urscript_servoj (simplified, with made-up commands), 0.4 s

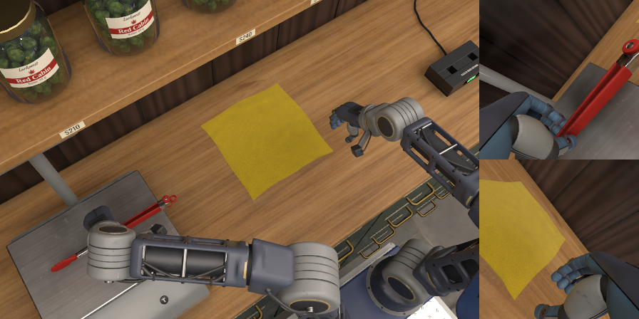R joints -10 -18 -15 120 -2 41 -5, 551 -168 87, 0 0 -100, 100 0 0, 34, tips 13 16 104, 18 62 105, 3 62 105, -10 63 102. L joints 6 12 -47 79 38 70 -55, 605 403 167, 0 0 -100, -100 -1 0, 6, tips 12 -29 103, 17 -47 105, 4 -48 104, -10 -51 101. Torso joints 313. Camera 216 371 1099, 37 -26 -89, -57 -82 1
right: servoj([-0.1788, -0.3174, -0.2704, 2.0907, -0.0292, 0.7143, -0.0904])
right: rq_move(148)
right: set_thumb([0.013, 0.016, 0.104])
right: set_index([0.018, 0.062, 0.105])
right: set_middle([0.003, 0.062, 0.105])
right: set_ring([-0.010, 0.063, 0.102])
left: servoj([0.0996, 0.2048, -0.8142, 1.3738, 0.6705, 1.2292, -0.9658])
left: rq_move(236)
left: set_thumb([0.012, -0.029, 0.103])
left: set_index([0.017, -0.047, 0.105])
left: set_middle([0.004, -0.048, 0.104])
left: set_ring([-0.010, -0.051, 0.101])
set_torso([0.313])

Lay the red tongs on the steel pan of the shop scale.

right: servoj([-0.1786, -0.3176, -0.2698, 2.0903, -0.0298, 0.7153, -0.0898])
left: servoj([0.2263, 0.3214, -0.7934, 1.3402, 0.7925, 1.2312, -1.0849])
left: rq_move(255)
left: set_thumb([0.016, -0.056, 0.090])
left: set_index([0.017, -0.028, 0.095])
left: set_middle([0.004, -0.040, 0.099])
left: set_ring([-0.010, -0.050, 0.101])
